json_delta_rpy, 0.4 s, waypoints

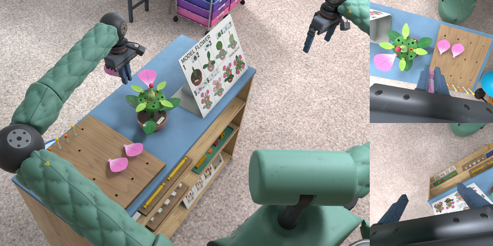R 493 -650 429, 0 0 -100, 0 100 0, 110. L 795 -11 349, -17 -6 -98, -32 95 0, 12. Camera -77 450 1293, 48 -42 -77, -60 -80 5

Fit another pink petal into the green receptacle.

{"right": {"position": {"x": 0.0, "y": -0.2, "z": -0.1}}, "left": {"position": {"x": 27.2, "y": -61.9, "z": -18.5}, "rotation": {"roll": -0.2, "pitch": -0.7, "yaw": 35.3}, "grip": 0.00}}
